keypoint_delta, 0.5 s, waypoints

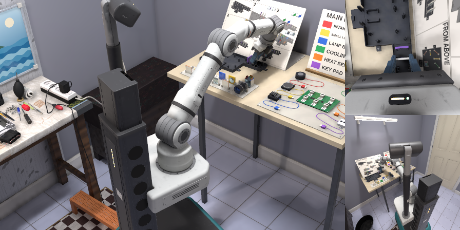R 329 1124 2048, -32 90 29, 68 0 73, 35. Base. Camera 1968, -4 57 82, 100 7 0

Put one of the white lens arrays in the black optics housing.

R500502500489500490510500512 B500500500
